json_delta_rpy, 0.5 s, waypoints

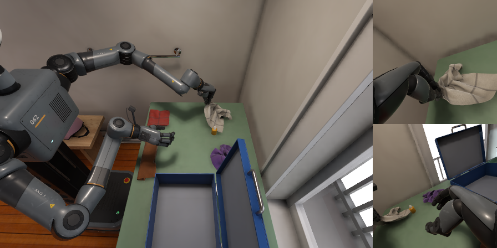R 538 70 162, 51 63 -58, 78 -63 0, 45, tips 17 16 123, 26 78 125, 6 78 124, -15 78 121. L 742 345 112, 3 2 -100, -85 -53 -4, 0, tips 15 -37 124, 23 -44 123, 6 -51 125, -13 -47 121. Base. Camera 666 -450 825, -5 65 -76, 100 5 -2

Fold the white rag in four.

{"right": {"position": {"x": 0.0, "y": 0.0, "z": 0.1}, "thumb": {"thumb_x": 0.1, "thumb_y": -0.2, "thumb_z": 0.0}, "index": {"index_x": 0.0, "index_y": 0.1, "index_z": 0.0}, "middle": {"middle_x": 0.0, "middle_y": 0.1, "middle_z": 0.0}, "ring": {"ring_x": 0.0, "ring_y": 0.1, "ring_z": 0.0}}, "left": {"position": {"x": -13.8, "y": 10.5, "z": 50.7}, "rotation": {"roll": 0.2, "pitch": -0.6, "yaw": -1.1}, "thumb": {"thumb_x": 4.4, "thumb_y": -21.0, "thumb_z": -7.5}, "index": {"index_x": -0.5, "index_y": 7.2, "index_z": -2.8}, "middle": {"middle_x": 0.0, "middle_y": 6.5, "middle_z": -3.6}, "ring": {"ring_x": 0.4, "ring_y": 0.0, "ring_z": 0.0}}}
